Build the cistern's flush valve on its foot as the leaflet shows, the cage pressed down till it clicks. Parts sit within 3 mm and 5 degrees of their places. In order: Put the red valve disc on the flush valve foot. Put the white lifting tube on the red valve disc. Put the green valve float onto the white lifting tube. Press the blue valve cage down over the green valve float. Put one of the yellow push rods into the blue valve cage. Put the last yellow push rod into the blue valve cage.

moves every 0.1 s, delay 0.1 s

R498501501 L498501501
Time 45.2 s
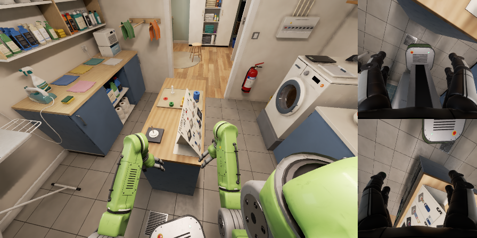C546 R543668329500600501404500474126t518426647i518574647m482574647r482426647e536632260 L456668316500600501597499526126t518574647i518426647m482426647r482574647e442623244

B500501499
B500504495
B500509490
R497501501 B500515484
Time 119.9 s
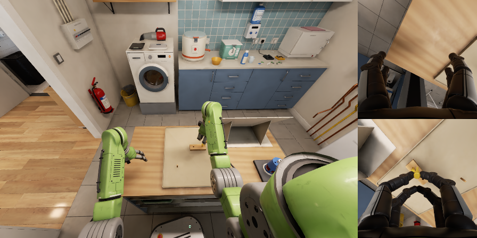C547 R540668361499600501441500419008t518488646i518512646m482504646r482494646e542626286 L434671323500600500584500555126t518574647i518426647m482426647r482574647e445624248

R551490482499497499500
R551490482499497499500
R551490481499496499500
R552489481500496500500
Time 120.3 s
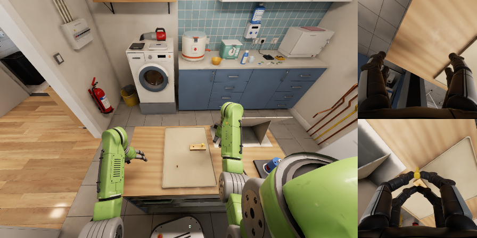C547 R560664354500600500445500417008t518488646i518512646m482504646r482494646e547623281 L434671323500600500584500555126t518574647i518426647m482426647r482574647e445624248

R552489481500497500500
R551489481500497499500
R551490481499497499500
R550489482499497499500
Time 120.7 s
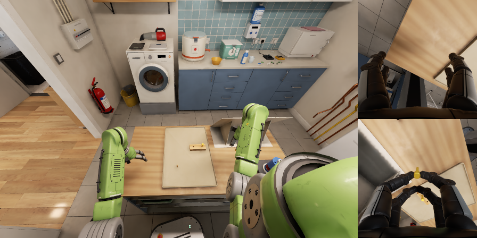C547 R581660346499600501449500414008t518488646i518512646m482504646r482494646e553619278 L434671323500600500584500555126t518574647i518426647m482426647r482574647e445624248

R550489482500497499500
R550489482500496499500
R550489481500496499500
R551488482500497499500
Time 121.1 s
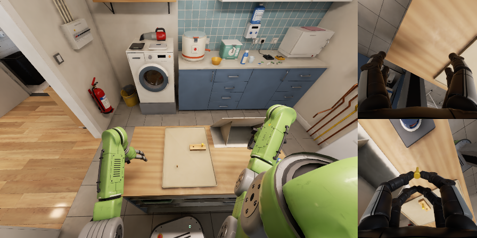C547 R602656339499600500453500412008t518488646i518512646m482504646r482494646e560615279 L434671323500600500584500555126t518574647i518426647m482426647r482574647e445624248

R550489482500497499500
R549489482500497499500
R547490482500497499500
R542492484500497499500
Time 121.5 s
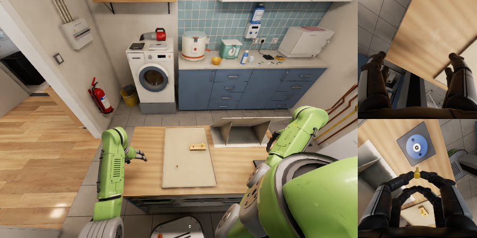C547 R623651332499600500457500410008t518488646i518512646m482504646r482494646e570609281 L434671323500600500584500555126t518574647i518426647m482426647r482574647e445624248

R529499489
R516506493
R505507496
hold
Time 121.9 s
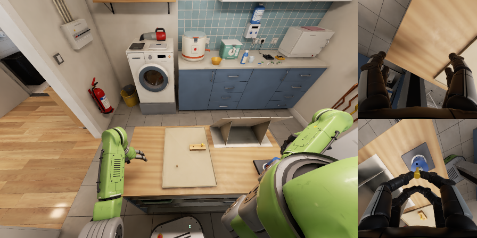C547 R636651328499600500460500408008t518488646i518512646m482504646r482494646e577607282 L434671323500600500584500555126t518574647i518426647m482426647r482574647e444624248

hold
R499499499
R500501499
R500507499501500499500
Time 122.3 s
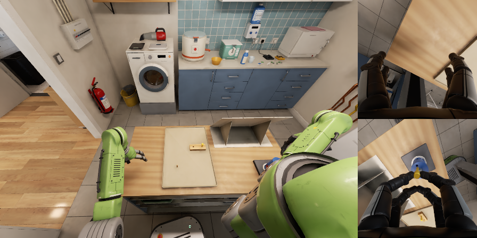C547 R637652327500600500460500408008t518488646i518512646m482504646r482494646e577608282 L434671323500600500584500555126t518574647i518426647m482426647r482574647e445624248

R499512499502500498500
R498513499
R498509499
R499505499
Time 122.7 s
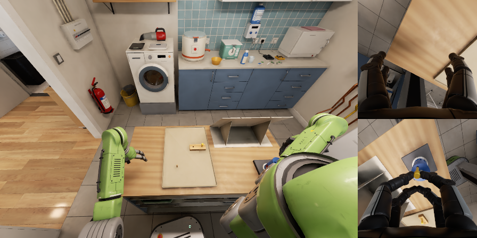C547 R637656328501600502460502408008t518488646i518512646m482504646r482494646e576611281 L434671323500600500584500555126t518574647i518426647m482426647r482574647e444624248

R500503499
R500504498
R500504498
R499505498
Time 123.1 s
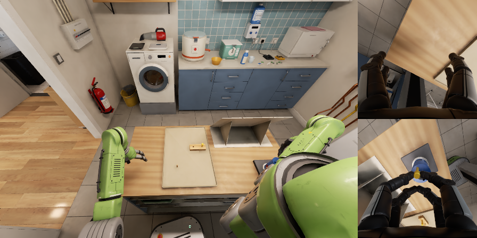C547 R637659328501600502460502408008t518488646i518512646m482504646r482494646e576613281 L434671323500600500584500555126t518574647i518426647m482426647r482574647e444624248

R499505499
hold
hold
hold
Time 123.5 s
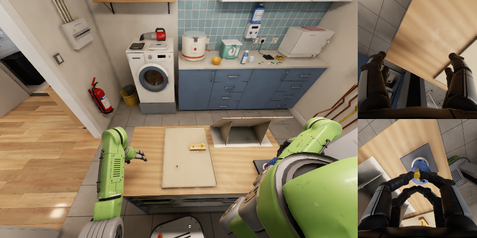C547 R637661328501600502460502408008t518488646i518512646m482504646r482494646e576614280 L434671323500600500584500555126t518574647i518426647m482426647r482574647e444624248

hold
hold
R499499498
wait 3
Rt500508497i500488495m500487494r500512495
Rt500500501i500499500m500499500r500501500
Rt500499500i500501500m500501500r500499500
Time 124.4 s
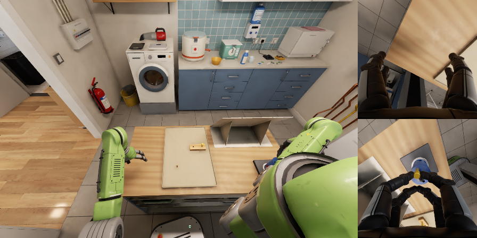C547 R637661327502600502460502408008t518488646i518512646m482504646r482494646e576614280 L434671323500600500584500555126t518574647i518426647m482426647r482574647e444624248

Rt500499499i500501499m500501499r500499499
Rt500498499i500502499m500502499r500499499
Rt500498500i500502500m500502500r500498500
Rt500492500i500508500m500512500r500489500
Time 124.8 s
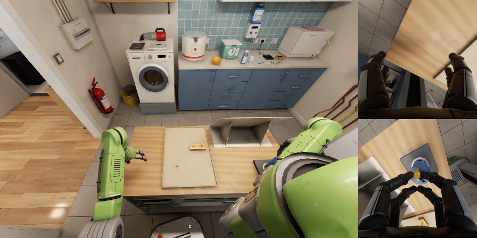C547 R637661327502600502460502408013t518485646i518514646m482506646r482491646e576614280 L434671323500600500584500555126t518574647i518426647m482426647r482574647e444624248

Rt500493500m500514500r500489500
Rt500497500i500504500r500491500
hold
R499493499i500500501
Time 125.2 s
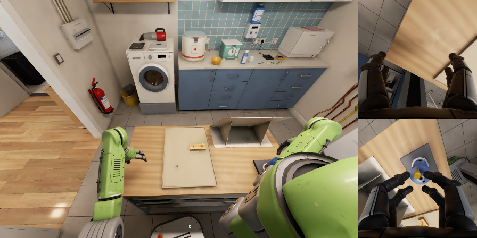C547 R637661327501600502460502408027t518478646i518521646m482519646r482481646e576614280 L434671323500600500584500555126t518574647i518426647m482426647r482574647e444624248

R499482499
R491474500
R478473502
R464483506
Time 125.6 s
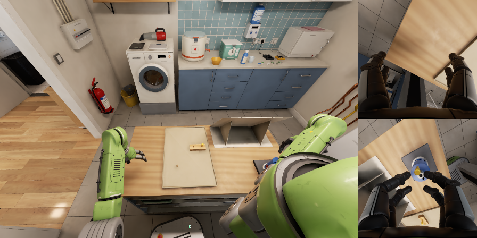C547 R635655328502600502460503408026t518479646i518521647m482521646r482480646e575611280 L434671323500600500584500555126t518574647i518426647m482426647r482574647e444624248

R452497509
R446509510499500501500
R444513511e472516492
R444514511e474517492 Le500497500
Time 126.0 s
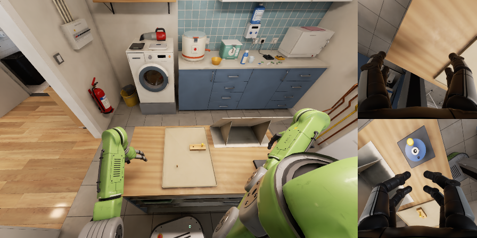C547 R618653331502600502460502408026t518479646i518521647m482521646r482479646e565612278 L434671323500600500584500555126t518574647i518426647m482426647r482574647e445624248

R444514511
R444513511
R444514511
R445514512
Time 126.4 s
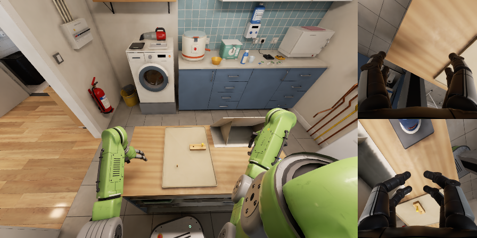C547 R596657336502600501460502408026t518479646i518521647m482521646r482479646e555618274 L434670323499600500584500555126t518574647i518426647m482426647r482574647e445623248

R445513513500499502500
R446513515
R447513517
R448514520500500501500
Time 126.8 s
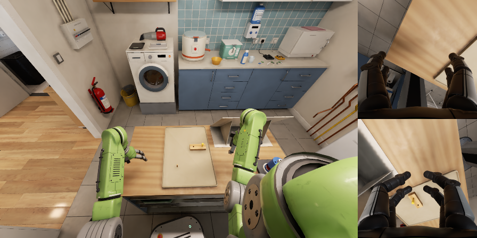C547 R574663342501600501461501408026t518479646i518521647m482521646r482479646e549623272 L434670323500600500584500555126t518574647i518426647m482426647r482574647e445623248

R450513523
R452513528500500501500
R454513532
R457512534e490501530
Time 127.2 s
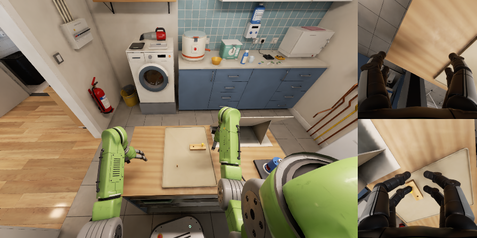C547 R553669352501600500460500408026t518479646i518521647m482521646r482479646e545627278 L434670323500600500584500555126t518574647i518426647m482426647r482574647e445623248

R461511533
R469512526501500501500
R481514516
R492512507
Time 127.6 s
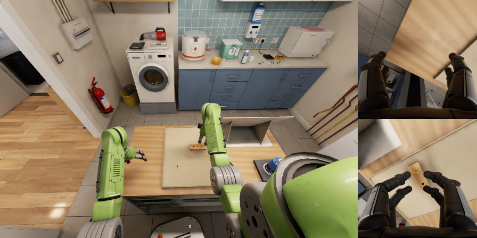C547 R537674365501600499461500408026t518479646i518521647m482521646r482479646e541627289 L434670323500600500584500555126t518574647i518426647m482426647r482574647e445623247

R498506502
hold
R500500499
hold
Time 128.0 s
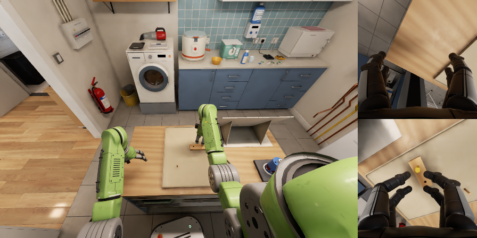C547 R535678367500600500461500408026t518479646i518521647m482521646r482479646e540629291 L434670323500600500584500555126t518574647i518426647m482426647r482574647e445623248

R499503499
R497509498
R497514498
R498517498
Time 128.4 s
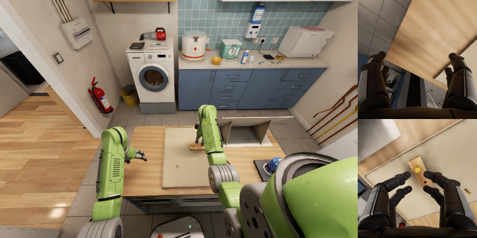C547 R535679367500600500460500408026t518479646i518521647m482521646r482479646e540629291 L434670323500600500584500555126t518574647i518426647m482426647r482574647e445623248

R500516499
R500513499
R500508499
hold
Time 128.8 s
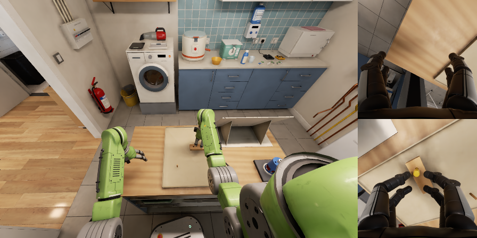C547 R534686367500600500460500408026t518479646i518521647m482521646r482479646e540632290 L434670323500600500584500555126t518574647i518426647m482426647r482574647e445623248

hold
hold
Rt500504500i500495500m500496500r500504500
hold
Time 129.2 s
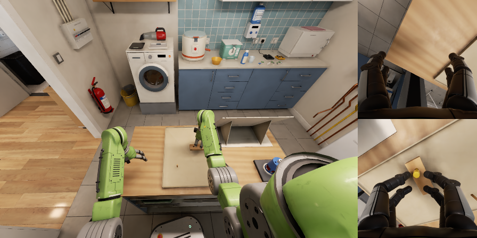C547 R534687367500600500461500408025t518479646i518521647m482521646r482480646e540632290 L434670323500600500584500555126t518574647i518426647m482426647r482574647e445623248

Rt500504500i500494499m500496500r500504500
Rt500504500i500494499m500496500r500504500
Rt500504500i500495500m500496500r500504500
Rt500504500i500496500m500496500r500504500
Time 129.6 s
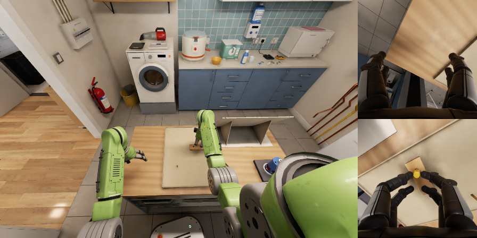C547 R534687367500600500461500408013t518485646i518514646m482516646r482485646e540632290 L434670323500600500584500555126t518574647i518426647m482426647r482574647e445623248

Rt500499500i500501500m500496500r500504500
Rt500499500m500496500r500504500
Rm500496500r500504500
Rm500496500r500504500
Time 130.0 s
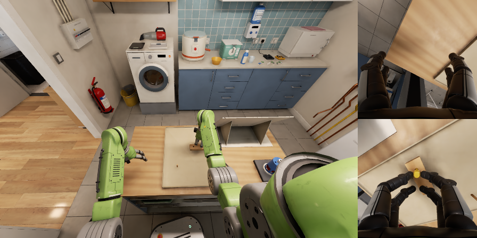C547 R534687367500600500461500408013t518485647i518514647m482511646r482489646e540632290 L434670323500600500584500555126t518574647i518426647m482426647r482574647e445623248

Rm500496500r500504500
Rm500495500r500504500
Rt500501500i500499500m500499500r500501500
Rt500508497i500489496m500491495r500509495
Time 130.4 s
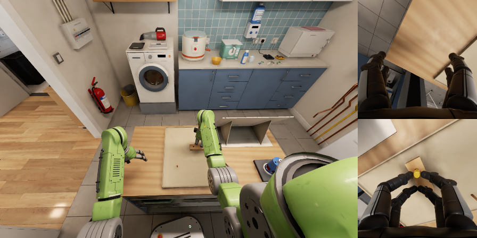C547 R534687367500600500461500408013t518485647i518514646m482507647r482493647e540632290 L434670323500600500584500555126t518574647i518426647m482426647r482574647e445623248

Rt500502500i500498500m500497500r500503500
Rt500503499i500497499m500496499r500504499
Rt500509496i500488495m500487494r500513494
Rt500515493i500479490m500478488r500522488
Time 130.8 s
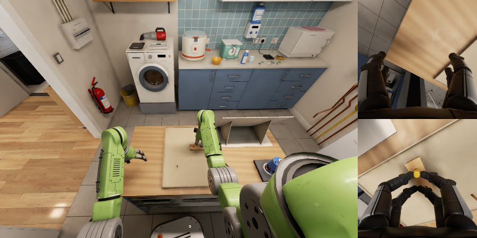C547 R534687367500600500461500408010t518486647i518513646m482506647r482494647e540632290 L434670323500600500584500555126t518574647i518426647m482426647r482574647e445623248

Rt500516492i500477488m500476486r500524486
hold
hold
R500489499i500478489
R500478499
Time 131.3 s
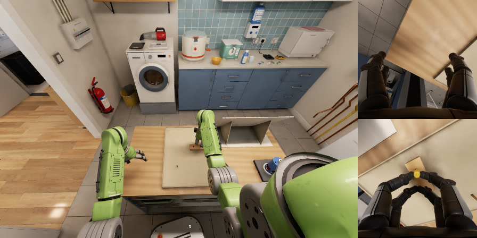C547 R534687367500600500461500408008t518488646i518512645m482505646r482495646e540632290 L434670323500600500584500555126t518574647i518426647m482426647r482574647e445623248

R501464498
R502456496
R508451490
R516453482
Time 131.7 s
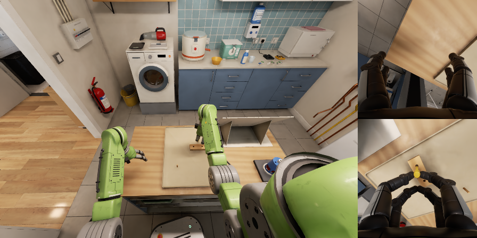C547 R535674366500600501461501408008t518488646i518512645m482505646r482495646e540628290 L434670323500600500584500555126t518574647i518426647m482426647r482574647e445623248

R525463473
R532473467
R538483465
R542488467
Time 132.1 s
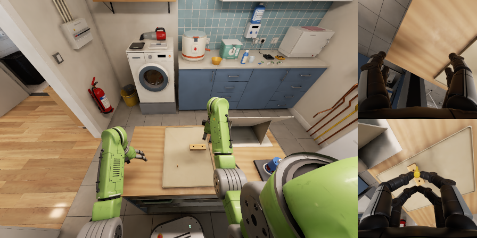C547 R544659357500600501460501408008t518488646i518512645m482505646r482495646e543621282 L434670323500600500584500555126t518574647i518426647m482426647r482574647e445623248

R546490470
R548490474
R549491478e509493491
R550491480e510495497
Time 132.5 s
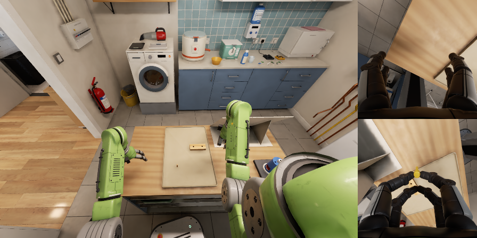C547 R562654345500600501461501408008t518488646i518512645m482505646r482495646e547617273 L434670323500600500584500555126t518574647i518426647m482426647r482574647e445623248

R552490482e511495502
R553489483e513494505
R553490484
R553490486
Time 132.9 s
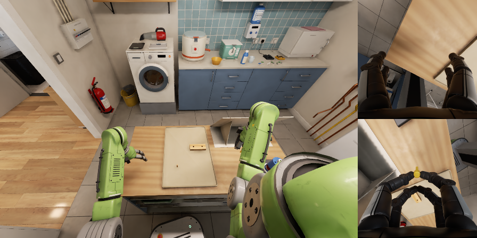C547 R582651338499600501461500408008t518488646i518512645m482505646r482495646e551615273 L434670323500600500584500555126t518574647i518426647m482426647r482574647e445623248

R552490486
R552490487
R552490487
R551491487
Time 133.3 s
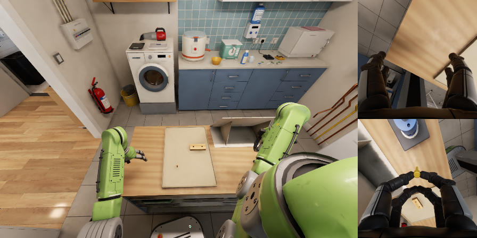C547 R604647332499600500461500408008t518488646i518512645m482505646r482495646e559611276 L434670323500600500584500555126t518574647i518426647m482426647r482574647e445623248

R547499488
R540508489500501499500
R525515493
R511517496
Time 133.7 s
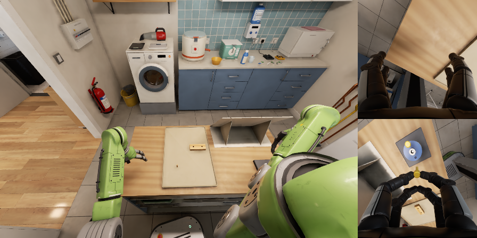C547 R623647328499600500460500408008t518488646i518512645m482505646r482495646e569609279 L434670323500600500584500555126t518574647i518426647m482426647r482574647e445623248

R501512498
R499504499
hold
hold
